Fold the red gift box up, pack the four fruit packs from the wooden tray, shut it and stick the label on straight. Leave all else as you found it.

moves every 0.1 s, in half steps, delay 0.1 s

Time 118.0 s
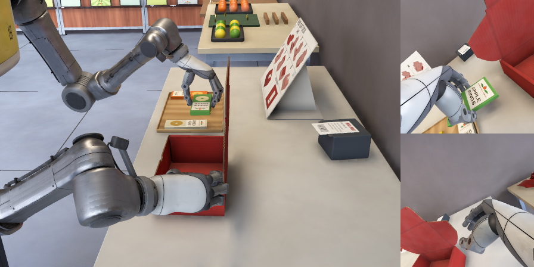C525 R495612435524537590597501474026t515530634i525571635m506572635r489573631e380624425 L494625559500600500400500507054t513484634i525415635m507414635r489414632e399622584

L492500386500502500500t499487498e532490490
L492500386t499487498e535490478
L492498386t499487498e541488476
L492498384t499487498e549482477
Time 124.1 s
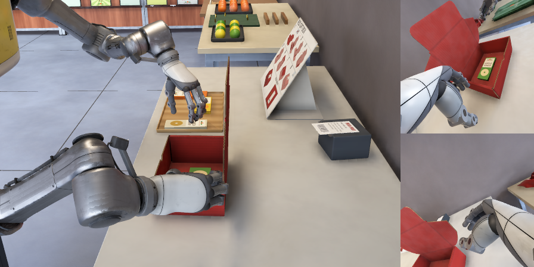C525 R495611435524537590597501474026t515530634i525571635m506572635r489573631e380624425 L480625551500600500432500573068t512491634i525407635m506406635r489406632e406587637

L490500579500538502500
L496500574500536502500
L498500572500536502500
L501500566498538502500
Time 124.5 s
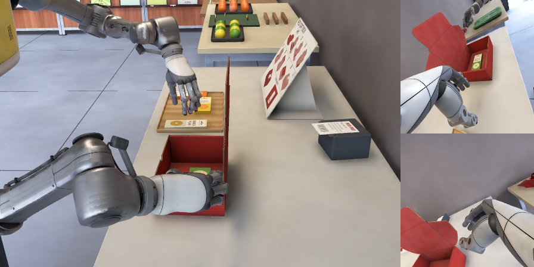C525 R495611435524537590597501474026t515530634i525571635m506572635r489573631e380624425 L479625566501600501454500589068t512491634i525407635m506406635r489406632e403571648

L503500564498538500500
L505500562500538500500
L503502560502536502500
L505506556500536502500
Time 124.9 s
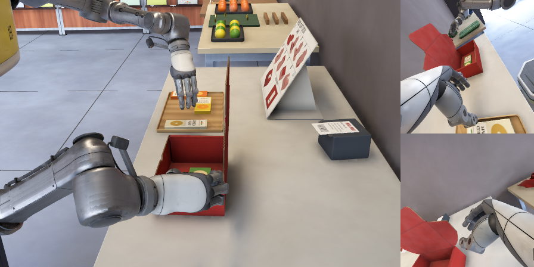C525 R495611435524537590597501474026t515530634i525571635m506572635r489573631e380624425 L480625580501600500480500598068t512491634i525407635m506406635r489406632e405563651

L505512552500534502500
L502524542500528500500
L502538532502520500500
L499558520502514502500
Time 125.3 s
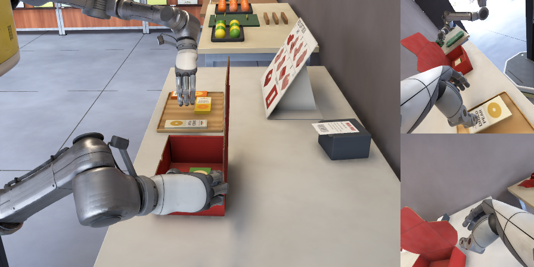C525 R495612435524538590597501474026t515530634i525571635m506572635r489573631e380624425 L481629589501600499501501600068t512491634i525407635m506406635r489406632e407564650

L499566512
L498546504
hold
L498498498500502498500
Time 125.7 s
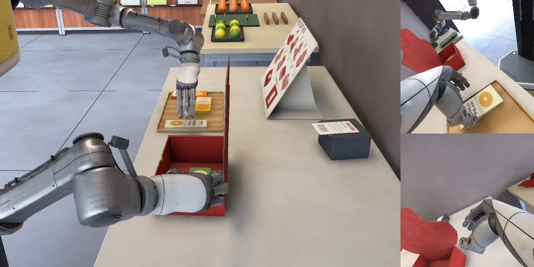C525 R495612435524538590597501474026t515530634i525571635m506572635r489573631e380624425 L481640592500600500506500600068t512491634i525407635m506406635r489406632e408569648

hold
hold
hold
hold
hold
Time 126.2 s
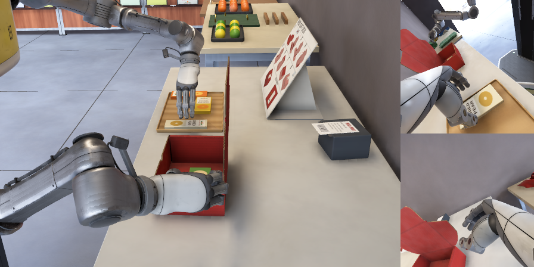C525 R495611435524537590597501474026t515530634i525571635m506572635r489573631e380624425 L481640592500600500507500600068t512491634i525407635m506406635r489406632e408569648

L498498496
hold
hold
hold
L498526498500498500500
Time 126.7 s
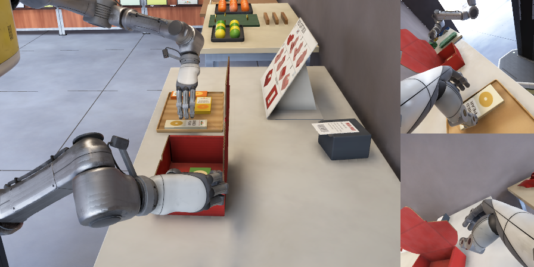C525 R495611435524537590597501474026t515530634i525571635m506572635r489573631e380624425 L481640591500600500507500600068t512491634i525407635m506406635r489406632e408569648

L498550498
L498554498
L500536500
L499522512
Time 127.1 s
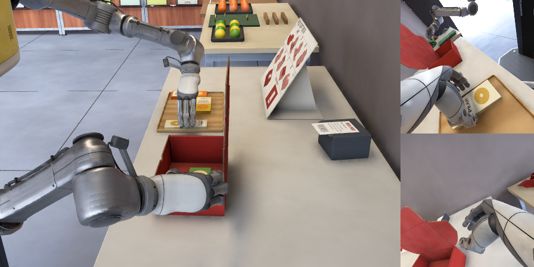C525 R495612435524538590597501474026t515530634i525571635m506572635r489573631e380624425 L481649591500600499506501600068t512491634i525407635m506406635r489406632e408574645

L497512522t500499500i500501500m500502500r500501500
L499506528t500495500i500502500m500501500r500502500
L499508528t501491500i499506500m500505500
L499510522t501489500i499508500r500505500
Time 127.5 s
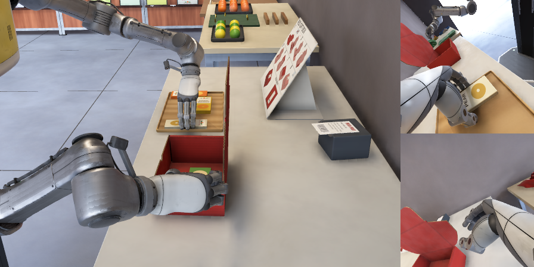C525 R495611435524537590597500474026t515530634i525571635m506572635r489573631e380624425 L481651595500600498506502600067t512487634i525406635m507403635r489407632e407574645

Lt500490499i499509500m500507500
Lt500493499m500507500
Lt499495499
L498502506t500493499i500511500m500509500
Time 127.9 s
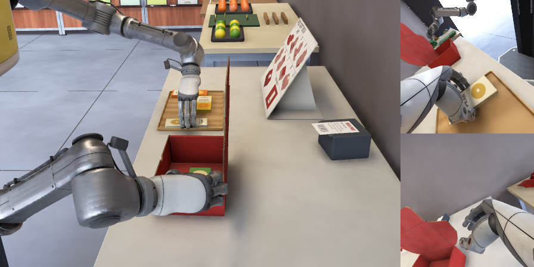C525 R495612435524537590597501474026t515530634i525571635m506572635r489573631e380624425 L481651596500600498506502600057t514480633i525408635m506405635r489410632e407574645

L496492504t500493499
L498466502506498500500t500493499r500502500
L498428498504498500500t500491499
L497406490502494500500t500488498i499509499m500503500r500502500
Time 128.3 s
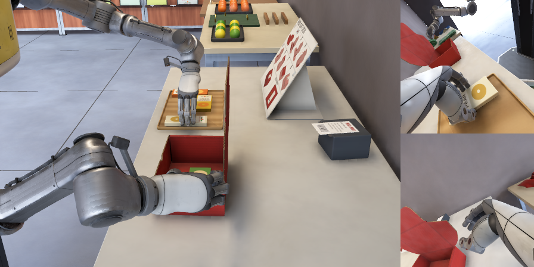C525 R495611435524538590597501474026t515530634i525571635m506572635r489573631e380624425 L481642597500600500505500600054t513481634i525411636m506411635r489412632e406570648

L495412480500490500500t501488498
L495428472500486500500t501487498
L496442464500482500500t501488499r500502499
L494458454498476500500t501488499e496482508
